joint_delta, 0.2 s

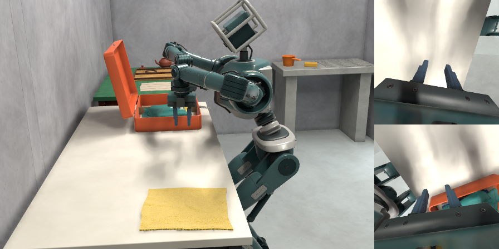R joints 111 16 -87 115 -69 89 23, 305 2 153, 0 0 -100, 97 -24 0, 41. L joints 129 63 -111 128 -68 91 -42, 336 242 149, 0 0 -100, -97 23 0, 41. Torso joints 255. Base. Camera 469 1943 688, -8 -95 -31, -99 10 -3

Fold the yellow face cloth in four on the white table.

R500499500499500500500500 L500501500500499500499500 B502532506
